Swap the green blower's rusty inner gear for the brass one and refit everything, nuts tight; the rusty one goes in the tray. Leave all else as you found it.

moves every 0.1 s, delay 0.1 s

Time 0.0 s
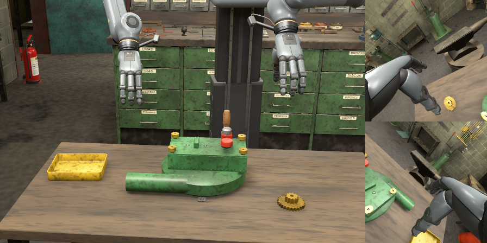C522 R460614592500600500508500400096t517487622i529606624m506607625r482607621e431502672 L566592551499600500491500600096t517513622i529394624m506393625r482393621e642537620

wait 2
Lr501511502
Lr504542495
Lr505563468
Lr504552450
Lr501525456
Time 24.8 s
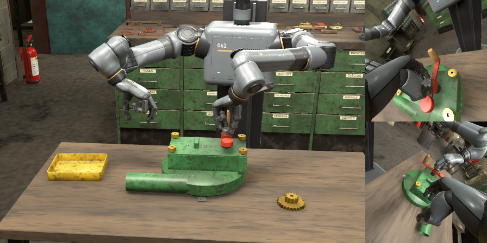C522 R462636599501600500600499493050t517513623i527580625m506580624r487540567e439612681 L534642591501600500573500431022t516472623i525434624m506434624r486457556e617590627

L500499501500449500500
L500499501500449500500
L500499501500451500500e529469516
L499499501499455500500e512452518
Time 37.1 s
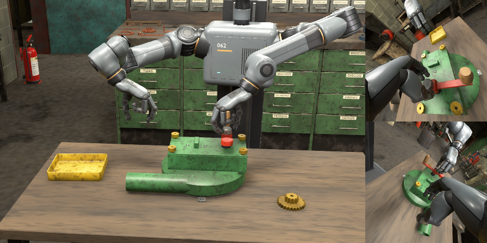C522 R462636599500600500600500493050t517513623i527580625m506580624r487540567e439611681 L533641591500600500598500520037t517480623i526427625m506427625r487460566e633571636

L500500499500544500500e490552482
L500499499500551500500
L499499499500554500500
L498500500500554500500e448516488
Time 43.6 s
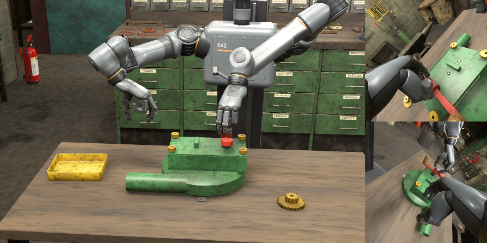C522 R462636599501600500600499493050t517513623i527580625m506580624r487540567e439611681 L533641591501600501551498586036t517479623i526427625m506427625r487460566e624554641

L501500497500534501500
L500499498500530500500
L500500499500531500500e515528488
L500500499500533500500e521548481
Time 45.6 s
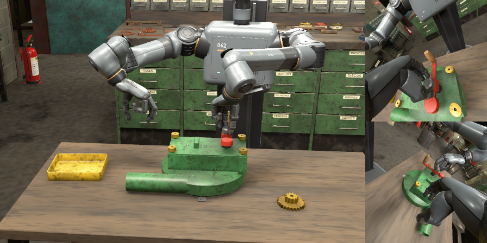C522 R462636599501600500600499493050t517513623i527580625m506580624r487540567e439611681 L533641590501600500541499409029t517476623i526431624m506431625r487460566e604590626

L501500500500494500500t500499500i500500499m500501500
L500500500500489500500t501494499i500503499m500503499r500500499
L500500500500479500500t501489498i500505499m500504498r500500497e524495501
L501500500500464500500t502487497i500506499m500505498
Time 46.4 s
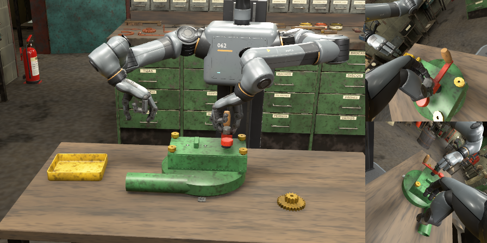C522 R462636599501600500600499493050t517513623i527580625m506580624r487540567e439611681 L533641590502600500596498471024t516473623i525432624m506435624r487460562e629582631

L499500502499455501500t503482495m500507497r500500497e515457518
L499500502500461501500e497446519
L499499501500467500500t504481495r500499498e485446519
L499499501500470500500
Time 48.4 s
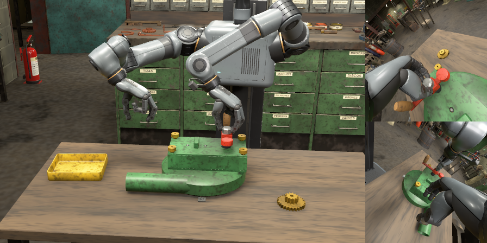C522 R462636599500600500600500493050t517513623i527580625m506580624r487540567e439611681 L533641591499600500401499510023t516473623i525433624m506435624r486457556e579562640

hold
hold
L500500500500500500500
hold
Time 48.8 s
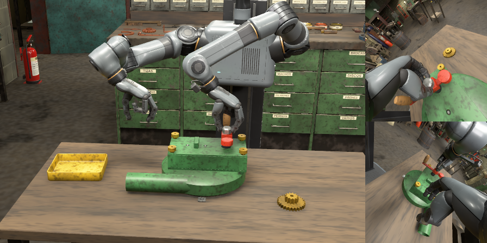C522 R462636599500600500600500493050t517513623i527580625m506580624r487540567e439611681 L533641591499600500400499507023t517473623i525433624m506435624r486457556e579563640

hold
L499500499
L500500500
hold
hold
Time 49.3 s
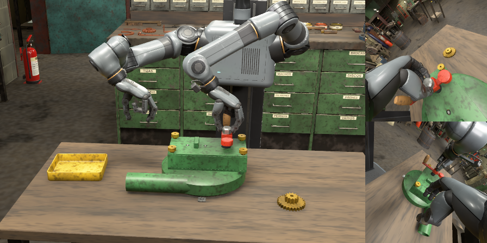C522 R462636599501600500600500493050t517513623i527580625m506580624r487540567e439611681 L533641591499600500400499507023t517473623i525433624m506435624r486457556e579562640

hold
L499500499500503500500t503484496i499510498m500505499
L498500498500507500500t501493498i500504499m500502499
L499500499500513500500t500501500i500499500m500500499
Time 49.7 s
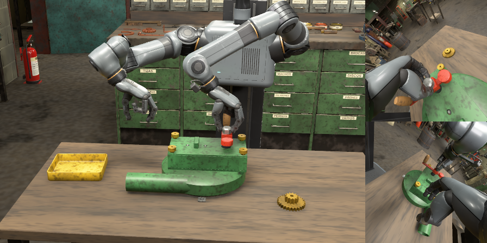C522 R462636599500600500600500493050t517513623i527580625m506580624r487540567e439611681 L533641591500600500401500512023t518473623i525432625m506435624r486457556e579562640

L499500498500521500500m500499500
L499500498500535500500t500502500i500499500m500499500
L499500499500547501500t500502500i500498500m500499500e530477504
L500499501500553501500t500505500i500496500m500497500r500500501
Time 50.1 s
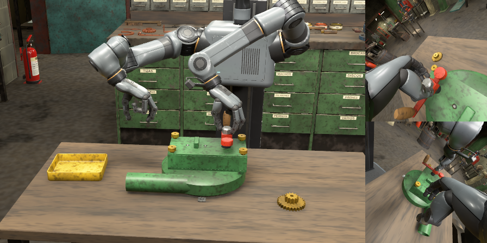C522 R462636599501600500600499493050t517513623i527580625m506580624r487540567e439611681 L533641590499600500418499558028t517475623i526430625m506431625r486457556e588555641

L500499502500554500500i500497500m500496500r500501505
L500500501500554500500m500495500e545488501
L501501501500553500500m500498500r500501505
L501500501500553501500r500501505e548500500
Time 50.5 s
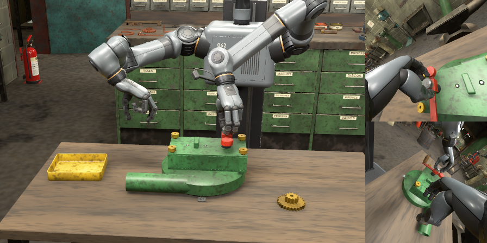C522 R462636599501600500600499493050t517513623i527580625m506580624r487540567e439611681 L532641591500600500486500599036t517479623i526427625m506427624r487458561e607550641

L502500500501553501500r500501505
L502500499501551501500r500501504e540508501
L502500499500549501500
L501500499500542500500
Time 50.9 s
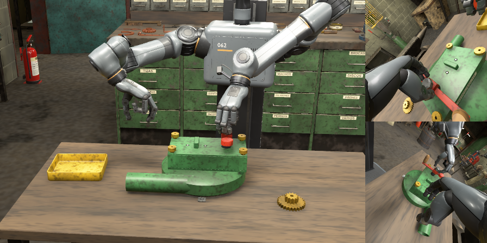C522 R462636599501600500600499493050t517513623i527580625m506580624r487540567e439611681 L533641591501600501560499580036t517480623i526427625m506427624r487459566e623553642

L501500498500534500500
L500500498500530501500e510514494
L500500498500530501500e517530487
L502501498500531500500
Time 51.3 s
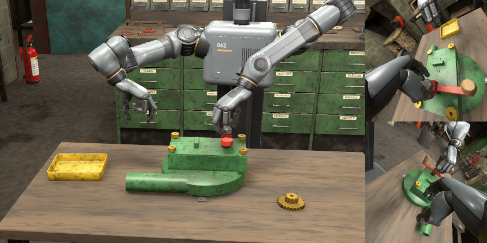C522 R462636599501600500600499493050t517513623i527580625m506580624r487540567e439611681 L533641591501600501591499542036t517480623i526427625m506427624r487460567e628559640

L502500499500533499500
L501499500500535499500
L500500500500541500500e490535483
L499500500500548500500
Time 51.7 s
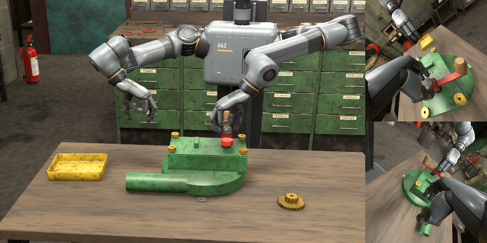C522 R462636599500600500600500493050t517513623i527580625m506580624r487540567e439611681 L534641591502600500599498490036t517480623i526427625m506427624r487460567e629575633

L499500499500553500500e462529483
L500501499500554500500
L499501500500554500500
L499500500499554499500e439511496
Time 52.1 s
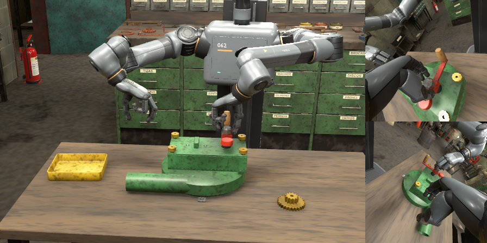C522 R462636599500600500600500493050t517513623i527580625m506580624r487540567e439611681 L533641590500600500562500422036t517480623i526427625m506427624r487460567e612587627

L499500500499555499500
L499500500499552498500
L499500501499534498500
L499499500499513498500
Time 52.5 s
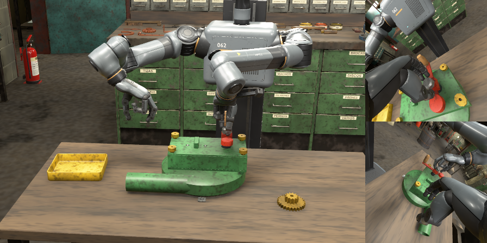C522 R461636599501600500600499493050t517513623i527580625m506580624r487540567e439611681 L533641591499600501498501400036t517480623i526427625m506427624r487460567e590590628

hold
hold
hold
hold
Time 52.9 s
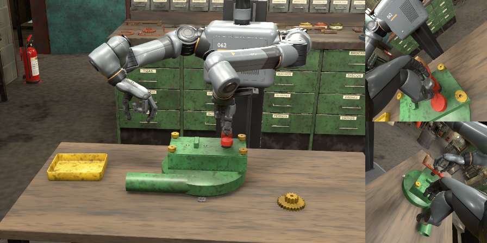C522 R462636599500600500600500493050t517513623i527580625m506580624r487540567e439611681 L533641590500600500496500400036t517480623i526427625m506427624r487460567e588590628

L500500500499499500500t500495500i500505500m500505500
L501500500499497500500t500490500i499510500m500510500
L502500500500496500500t500496500i500502500m500502500
L501500500500495500500t501487497i500506498m500504498r500500498e504496499
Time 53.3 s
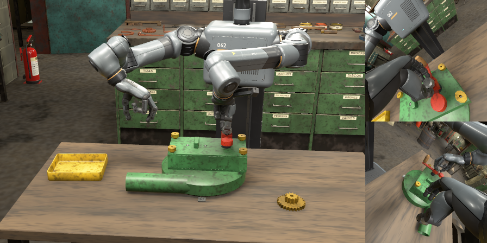C522 R462636599501600500600499493050t517513623i527580625m506580624r487540567e439611681 L533641591500600499499499400026t517475624i526431625m506433625r487460567e590589628

L500500500500490500500t503474491i499512496m500509495r500500497
L500499500500483500500t504466485i499517494m500514493
L501499500500469500500t504468486r500500497
L501498501500454500500t504472490i499517496m500513496r500500497e551492496
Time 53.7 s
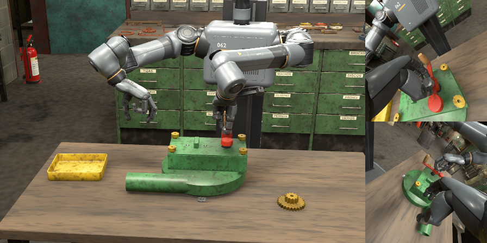C522 R462636599501600500600499493050t517513623i527580625m506580624r487540567e439611681 L533642590501600499528499404022t516471622i526431624m506434623r487459563e598588627

L501498501500447501500t503477492i499515496m500510497
L500498502500446501500t504473490i499516496m500512496r500500497e558484505
L500499501500446500500t505469488i499518495m500514495
L500499502499447500500t506465485i498519494m500515494r500499497e544473515
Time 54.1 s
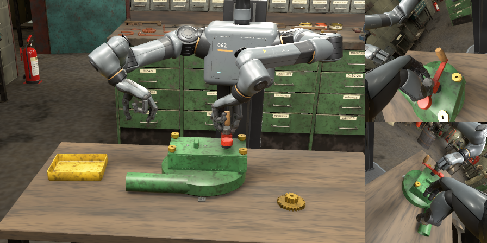C522 R462636599501600500600499493050t517513623i527580625m506580624r487540567e439611681 L534641590502600501588498453022t516472623i525432624m506434623r487459560e622582629

L499499502499451501500
L499499501499454501500r500499498e518463518
L499499501500460500500r500499498
L498499502500466500500e493459517
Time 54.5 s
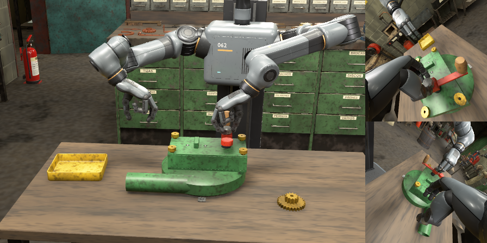C522 R462636599500600500600500493050t517513623i527580625m506580624r487540567e439611681 L534641590501600501598499521022t515472623i525432624m506435623r487458557e631567636

L498499501499469500500
L499499501499471500500
L499499502500471499500e486478509
L498500502500469499500e497499499
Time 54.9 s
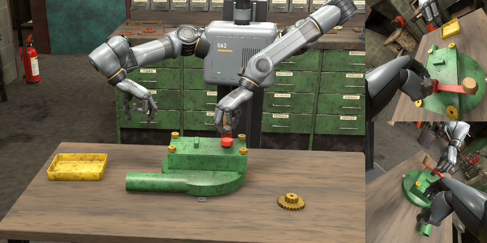C522 R462636599501600500600499493050t517513623i527580625m506580624r487540567e439611681 L533641591501600501579499562022t515472623i525433624m506434624r486458556e625553642

L498500501499468499500t509465485r500499500e502512492
L498499501499464499500
L498500501500456499500
L497500501500449499500e463494496
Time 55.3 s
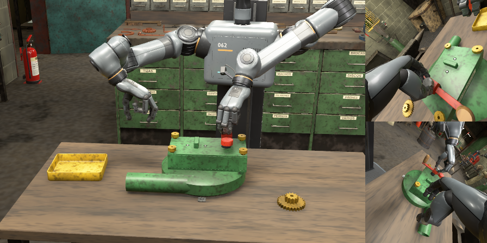C522 R462636599500600500600500493050t517513623i527580625m506580624r487540567e439611681 L534641591500600502533499594022t516472623i525432624m506435623r486457556e622556639

L497499500500446499500
L497499500499446499500e449497498
L497499500500446499500
L497500499500445498500e449509499
